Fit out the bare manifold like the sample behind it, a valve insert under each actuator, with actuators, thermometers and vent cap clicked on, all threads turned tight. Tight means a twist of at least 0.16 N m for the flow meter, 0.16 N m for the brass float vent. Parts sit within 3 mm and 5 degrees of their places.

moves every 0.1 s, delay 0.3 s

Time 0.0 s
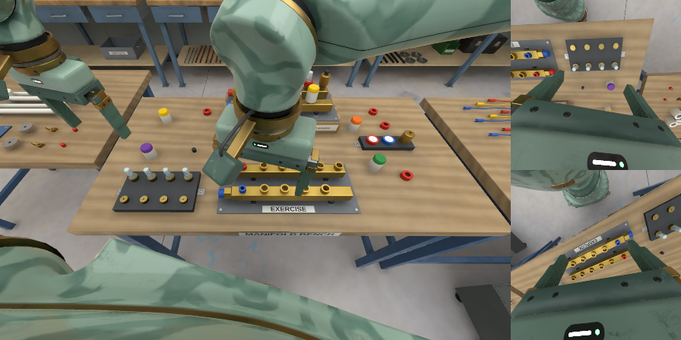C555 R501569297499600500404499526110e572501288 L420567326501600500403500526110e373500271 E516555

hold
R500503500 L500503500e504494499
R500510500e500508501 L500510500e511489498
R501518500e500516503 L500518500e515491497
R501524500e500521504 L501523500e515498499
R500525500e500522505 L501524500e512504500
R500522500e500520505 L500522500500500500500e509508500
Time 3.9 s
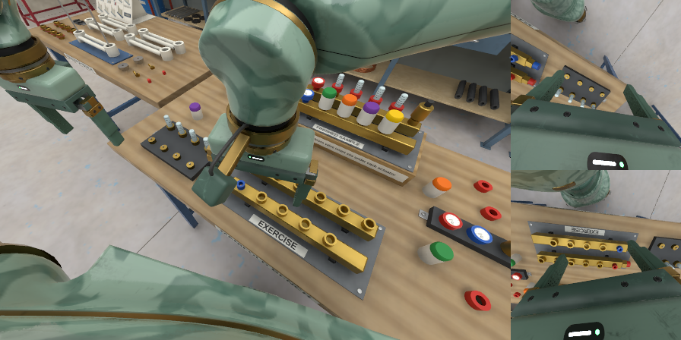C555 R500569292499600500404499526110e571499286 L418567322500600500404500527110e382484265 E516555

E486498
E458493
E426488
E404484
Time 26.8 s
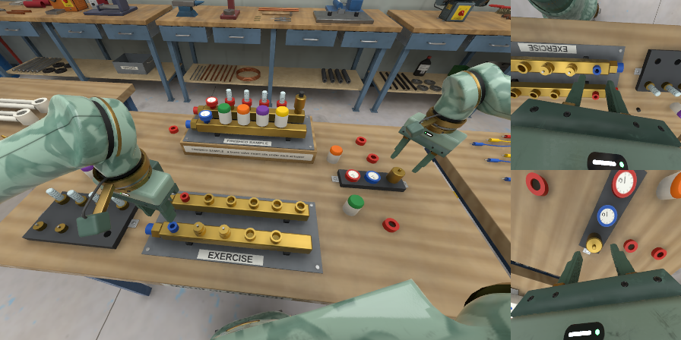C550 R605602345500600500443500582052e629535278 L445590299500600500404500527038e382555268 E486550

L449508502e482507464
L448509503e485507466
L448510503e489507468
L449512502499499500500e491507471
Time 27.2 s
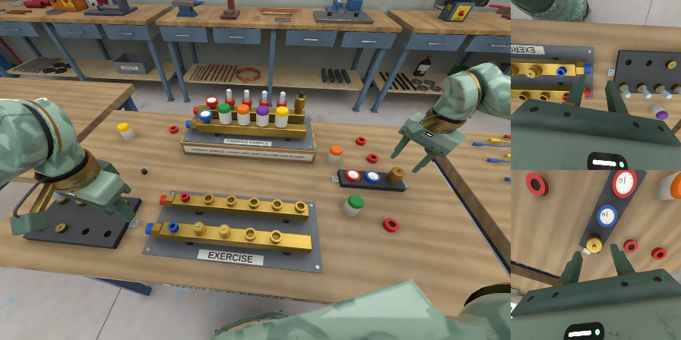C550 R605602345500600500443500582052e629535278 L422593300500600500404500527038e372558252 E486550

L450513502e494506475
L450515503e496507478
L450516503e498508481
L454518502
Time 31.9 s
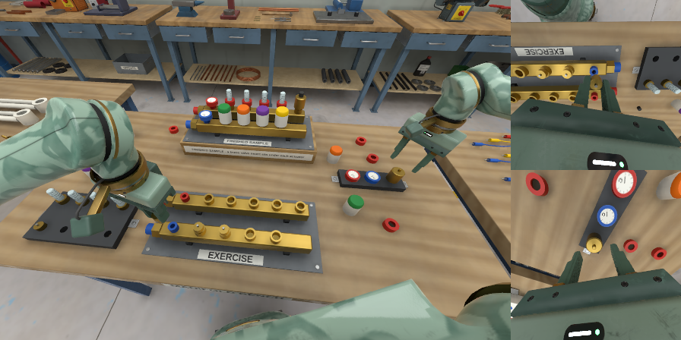C550 R605602345500600500443500582052e629535278 L454591298499600500405499532021e391554277 E486550

L556506496500501499500e551504523
L552511497e549509516
L546515498501501499500e543514509
L532518498501501499500
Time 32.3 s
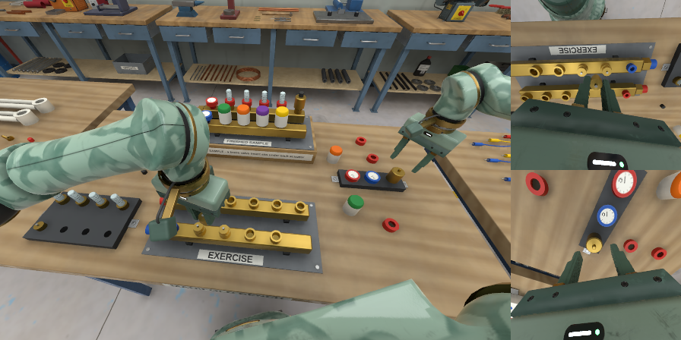C550 R605602345500600500443500582052e629535278 L478591297499600500406499534021e412553290 E486550

L517518498
L507511499500501499500
hold
hold
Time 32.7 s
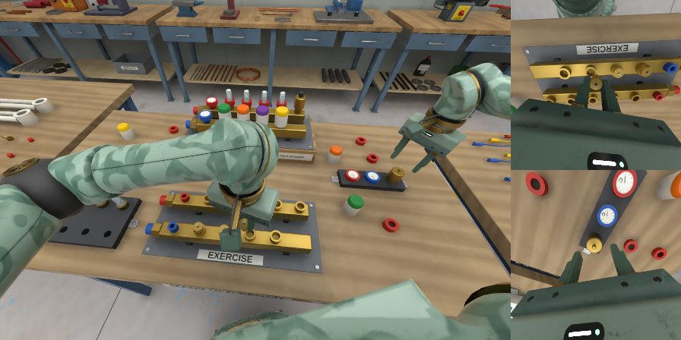C550 R604602345500600500443500582052e629535278 L495598296499600500406499535021e425559292 E486550

hold
L500503500
L500506501
L500509500500500499500
L500511500
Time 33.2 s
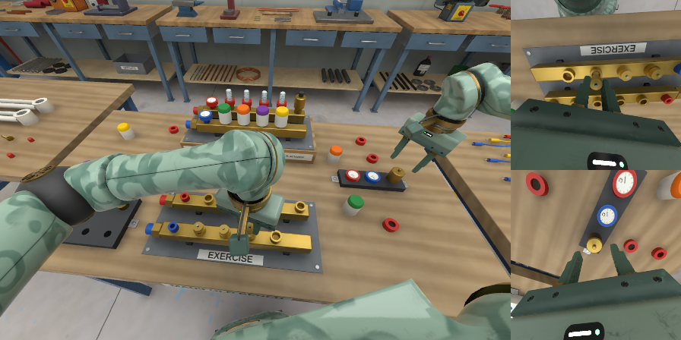C550 R605602345500600500443500582052e629535278 L496600296500600500407500536021e425561291 E486550

L500513499
L500512499e501514494
L500508500
hold
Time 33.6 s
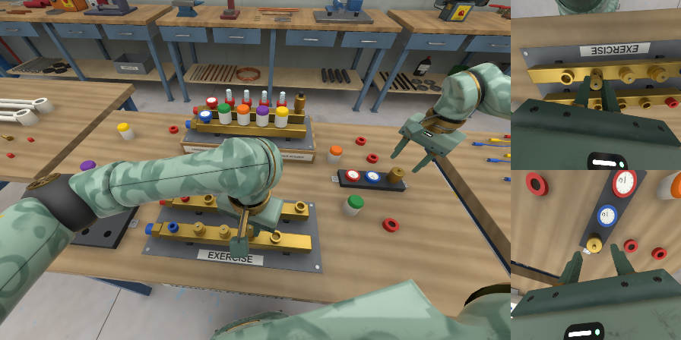C550 R605602345500600500443500582052e629535278 L496604296500600500407500536021e425565290 E486550

hold
L500502500500500501512
hold
L500501500500500500500
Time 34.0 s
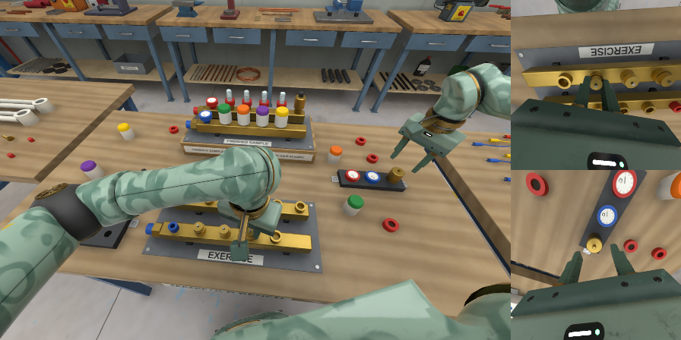C550 R605602345500600500443500582052e629535278 L496607296501600500407501536021e425568289 E486550

L500499499
L499493499
L497482500
L489472501
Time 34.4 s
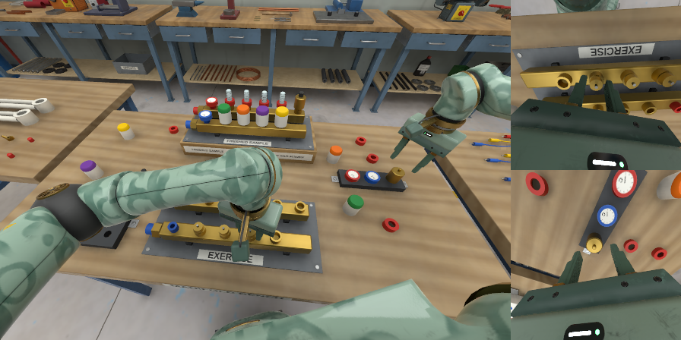C550 R605602345500600500443500582052e629535278 L496607296500600500407500536033e425568288 E486550

L477465501e478471505
L464466501e467473499
L454473502e457478492
L448481502e452485484
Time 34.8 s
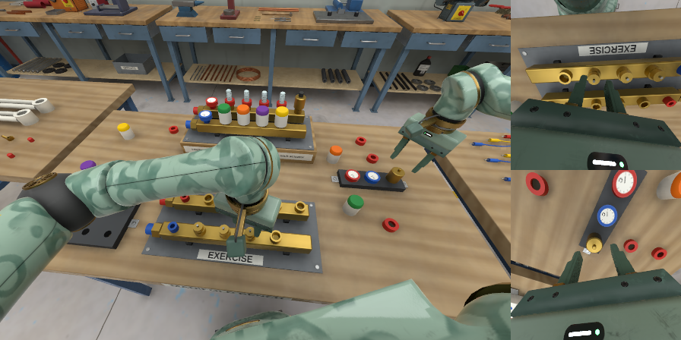C550 R604602345500600500443500582052e629535278 L493599296500600500407500536033e420558291 E486550

L445488503e453492478
L444493503499500501505e452499472
L444497503e455502468
L444500503e458504465
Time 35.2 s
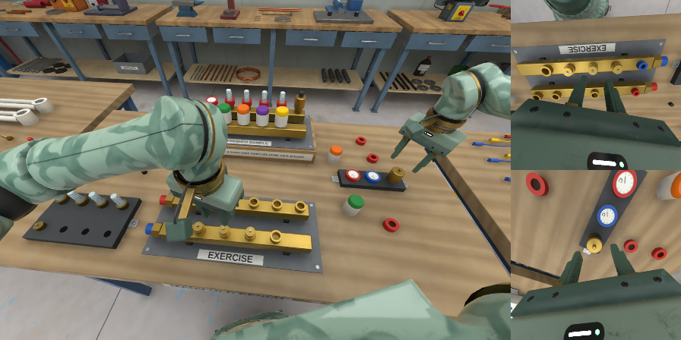C550 R605602345500600500443500582052e629535278 L473588297501600501407501536033e401552285 E486550

L444502502e460502462
L443504502e463499460
L444506503
L445507503
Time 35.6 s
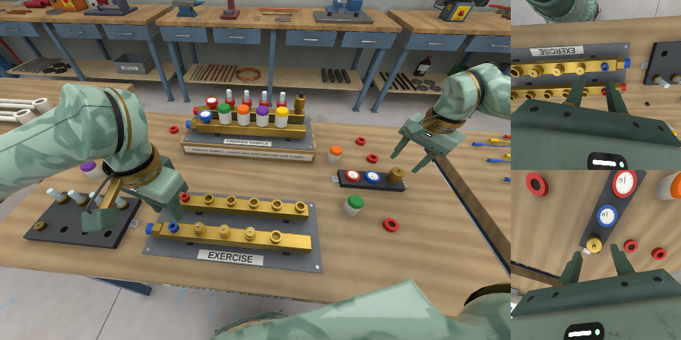C550 R605602345500600500443500582052e629535278 L450587299501600500407501536038e383553270 E486550

L445508503
L444509503500499500500e484509463
L445511503e488510466
L446512503e491507470
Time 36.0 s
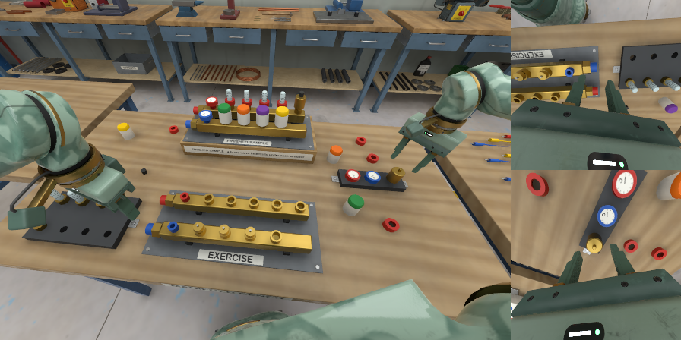C550 R605601345500600500443500582052e629535278 L426590300501600500407500536038e372554253 E486550

L446512503500500501500e494507474
L446514503e496507478
L446515503
L447516503
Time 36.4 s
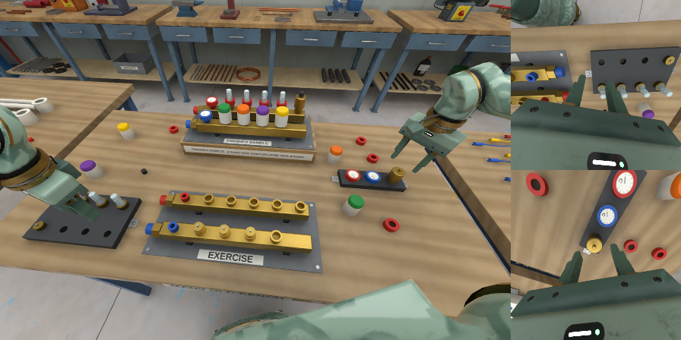C550 R605601345500600500443500582052e629535278 L402594302501600500406501535038e367558239 E486550

L447517504
L449519504
L454520503
L463519502
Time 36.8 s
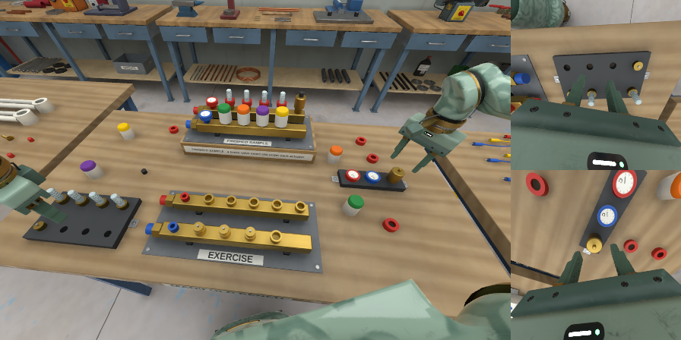C550 R605602345500600500443500582052e629535278 L379601303501600500406501535038e366560233 E486550

L475518502
L487513502
L496506501
L500501500500500500500
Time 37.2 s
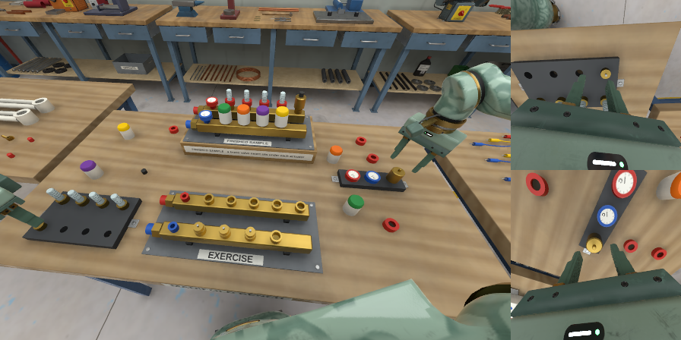C550 R605602345500600500443500582052e629535278 L361609304501600500406500535038e368563232 E486550

hold
hold
L500509501
L500517502500500501500e506512503
L500518501
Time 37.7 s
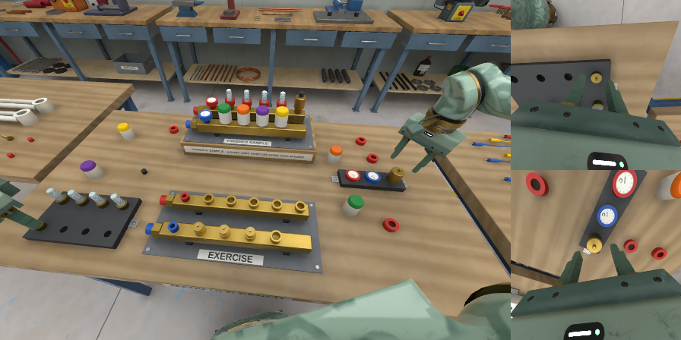C550 R605602345500600500443500582052e629535278 L359612304501600500406500535038e368564233 E486550

L500514500
L500508499
hold
hold
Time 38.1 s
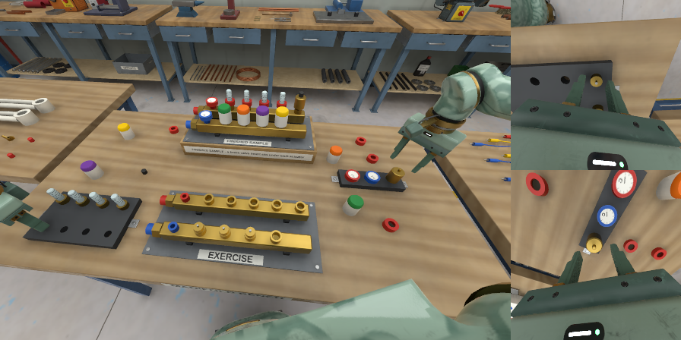C550 R605602345500600500443500582052e629535278 L359618305500600500406500535038e370568233 E486550

L500499500500500500463
hold
hold
hold
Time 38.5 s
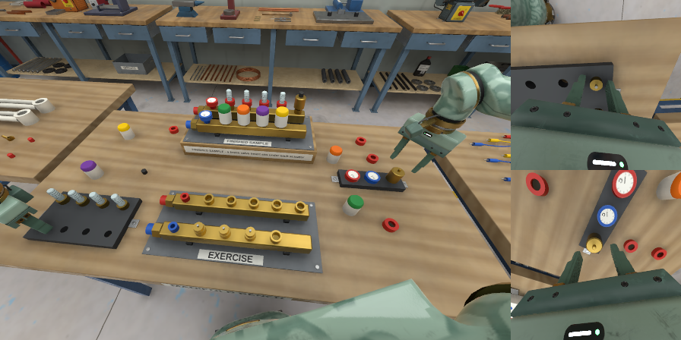C550 R605602345500600500443500582052e629535278 L359620304500600500406500535035e370569233 E486550

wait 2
L500491500
L501482500
L506474499
L515470498
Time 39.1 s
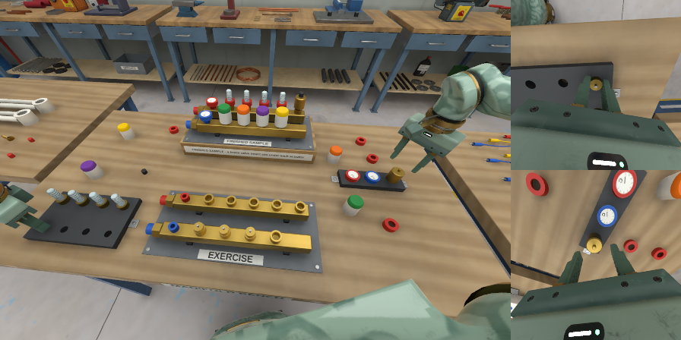C550 R605602345500600500443500582052e629535278 L359619304500600500406500535021e370568233 E486550

L528470497
L540472496
L548477496
L551481496
